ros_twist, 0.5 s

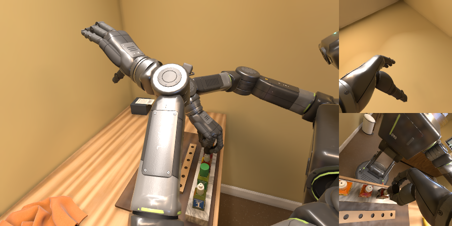R 388 82 171, 1 0 -100, -100 -1 -1, 22, tips 15 29 124, 23 66 125, 6 65 125, -10 42 56, -22 42 51. L 604 275 487, 94 0 -34, -34 0 -94, 96, tips 15 12 123, 21 -106 124, 4 -106 125, -13 -107 122, -28 -104 102. Camera 199 528 574, 55 -68 -49, -78 -62 -2

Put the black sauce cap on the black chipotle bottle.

right_twist: {linear: {x: 0.001, y: 0.001, z: -0.020}, angular: {x: -0.07, y: -0.01, z: 0.00}}
right_gripper: {position: 0.006}
right_thumb: {thumb_x: 0.000, thumb_y: 0.000, thumb_z: 0.000}
right_index: {index_x: 0.000, index_y: 0.000, index_z: 0.000}
right_middle: {middle_x: 0.000, middle_y: 0.000, middle_z: 0.000}
right_ring: {ring_x: 0.000, ring_y: 0.000, ring_z: 0.000}
right_little: {little_x: 0.000, little_y: 0.000, little_z: 0.000}
left_twist: {linear: {x: 0.000, y: 0.000, z: 0.000}, angular: {x: 0.00, y: 0.00, z: 0.00}}
left_gripper: {position: 0.096}
left_thumb: {thumb_x: 0.000, thumb_y: 0.000, thumb_z: 0.000}
left_index: {index_x: 0.000, index_y: 0.000, index_z: 0.000}
left_middle: {middle_x: 0.000, middle_y: 0.000, middle_z: 0.000}
left_ring: {ring_x: 0.000, ring_y: 0.000, ring_z: 0.000}
left_little: {little_x: 0.000, little_y: 0.000, little_z: 0.000}
